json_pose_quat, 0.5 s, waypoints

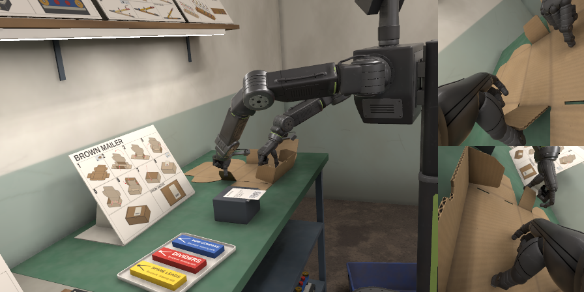R 524 -30 13, 0 0 -100, 52 85 0, 48, tips 13 -2 104, 12 81 105, 5 37 63, -8 34 56, -18 33 50. L 631 141 37, 20 -8 -98, -65 74 -19, 32, tips 12 -8 91, 13 -70 92, 5 -37 63, -8 -34 56, -17 -33 50. Base. Camera -210 1387 517, 55 -80 -24, -83 -54 -9
{"right": {"position": [0.524, -0.030, 0.013], "rotation": [0.002, 0.273, 0.962, 0.000], "gripper": 0.048, "thumb": [0.013, -0.002, 0.104], "index": [0.012, 0.081, 0.105], "middle": [0.005, 0.037, 0.063], "ring": [-0.008, 0.034, 0.056], "little": [-0.018, 0.033, 0.050]}, "left": {"position": [0.631, 0.141, 0.037], "rotation": [0.078, -0.354, 0.929, -0.075], "gripper": 0.032, "thumb": [0.012, -0.008, 0.091], "index": [0.013, -0.070, 0.092], "middle": [0.005, -0.037, 0.063], "ring": [-0.008, -0.034, 0.056], "little": [-0.017, -0.033, 0.050]}, "base": [0.000, 0.000, 0.000]}

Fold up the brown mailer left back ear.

{"right": {"position": [0.523, -0.031, -0.003], "rotation": [-0.001, 0.271, 0.963, 0.000], "gripper": 0.033, "thumb": [0.013, 0.009, 0.104], "index": [0.015, 0.072, 0.106], "middle": [0.005, 0.037, 0.062], "ring": [-0.008, 0.034, 0.055]}, "left": {"position": [0.638, 0.070, 0.043], "rotation": [0.069, -0.355, 0.927, -0.103], "gripper": 0.031, "thumb": [0.013, -0.009, 0.091], "middle": [0.005, -0.036, 0.062], "little": [-0.017, -0.033, 0.051]}, "base": [0.000, 0.000, -0.001]}
